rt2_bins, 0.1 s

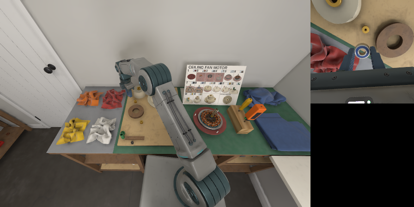R 570 411 116, 0 0 -100, -73 -68 0, 34. Base. Camera 0 159 716, 64 7 -77, 10 -99 0

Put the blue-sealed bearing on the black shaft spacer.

0 124 113 132 128 128 128 190 128 128 128
